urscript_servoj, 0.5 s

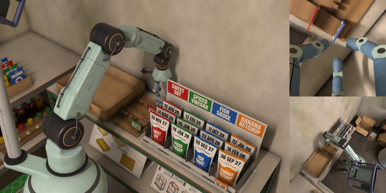R joints 25 31 88 4 54 -7, 490 -233 128, 0 0 -100, 94 -34 0, 33, tips 0 -24 147, 21 12 147, -21 12 147. Torso joints 284. Base. Camera -719 -572 1146, 72 26 -64, 33 -94 -1
servoj([0.4407, 0.5490, 1.5318, 0.0697, 0.9454, -0.1279])
rq_move(196)
set_thumb([0.000, -0.024, 0.147])
set_index([0.021, 0.012, 0.147])
set_middle([-0.021, 0.012, 0.147])
set_torso([0.284])
set_base([0.000, 0.000, 0.0000])

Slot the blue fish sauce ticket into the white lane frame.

servoj([0.4342, 0.6122, 1.5572, 0.0760, 0.8512, -0.1312])
rq_move(197)
set_middle([-0.021, 0.013, 0.147])
set_base([0.000, 0.000, 0.0002])
